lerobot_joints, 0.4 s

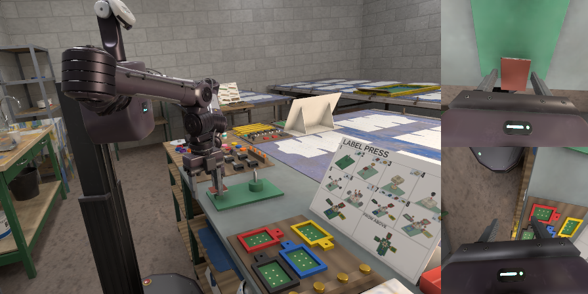R joints 127 69 -136 130 -74 2 -159, 353 -291 210, 0 0 -100, 82 58 0, 70. L joints 79 17 -111 101 -68 -15 10, 369 32 59, 0 1 -100, 30 -95 0, 72. Torso joints 813. Base. Camera 429 -1051 575, -3 96 -29, 100 0 -9
{"right_j1.pos": 126.8, "right_j2.pos": 69.5, "right_j3.pos": -135.7, "right_j4.pos": 130.0, "right_j5.pos": -74.1, "right_j6.pos": 2.4, "right_j7.pos": -159.2, "right_grip.pos": 64, "left_j1.pos": 79.1, "left_j2.pos": 17.4, "left_j3.pos": -111.1, "left_j4.pos": 100.5, "left_j5.pos": -67.9, "left_j6.pos": -15.1, "left_j7.pos": 9.7, "left_grip.pos": 66, "t1.pos": 812.9, "forward.pos": 0.0, "left.pos": 0.0, "turn_left.pos": 0.0}

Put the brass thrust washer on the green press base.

{"right_j1.pos": 126.8, "right_j2.pos": 69.4, "right_j3.pos": -135.7, "right_j4.pos": 130.1, "right_j5.pos": -74.1, "right_j6.pos": 2.3, "right_j7.pos": -159.0, "right_grip.pos": 64, "left_j1.pos": 83.4, "left_j2.pos": 22.2, "left_j3.pos": -108.0, "left_j4.pos": 107.8, "left_j5.pos": -72.4, "left_j6.pos": -12.5, "left_j7.pos": 12.2, "left_grip.pos": 66, "t1.pos": 812.9, "forward.pos": 0.0, "left.pos": 0.0, "turn_left.pos": 0.0}
